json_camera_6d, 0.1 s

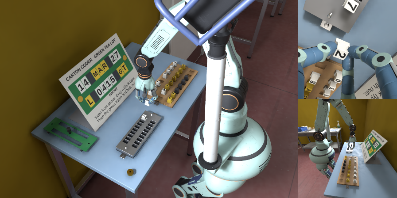R -16 2 1354, 1 70 71, -86 -36 36, 11, tips 0 -26 147, 8 4 147, -5 4 146. Base. Camera 1049, 0 -71 -71
{"arm": {"position": [-0.016, 0.002, 1.354], "rotation": [-0.508, 0.615, -0.603, -0.861, -0.357, 0.362], "gripper": 0.011, "thumb": [0.000, -0.026, 0.147], "index": [0.008, 0.004, 0.147], "middle": [-0.005, 0.004, 0.146]}, "base": [0.000, 0.000, 0.000]}

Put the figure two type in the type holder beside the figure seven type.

{"arm": {"position": [-0.032, 0.034, 1.324], "rotation": [-0.508, 0.608, -0.609, -0.861, -0.356, 0.363], "gripper": 0.000, "thumb": [0.000, -0.024, 0.147], "index": [0.003, 0.003, 0.144], "middle": [-0.006, 0.002, 0.144]}, "base": [0.000, 0.000, 0.000]}
